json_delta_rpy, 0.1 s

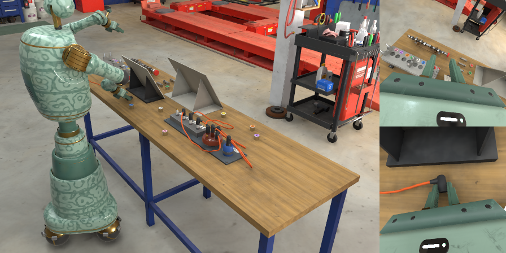R 462 126 16, 68 15 -71, 21 -98 0, 21. L 573 391 401, 79 22 -57, 27 -96 0, 34. Base. Camera -517 -1945 1038, 51 71 -48, 81 -59 0

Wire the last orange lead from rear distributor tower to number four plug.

{"right": {"position": {"x": 0.0, "y": -0.3, "z": 1.8}, "grip": 0.00}}
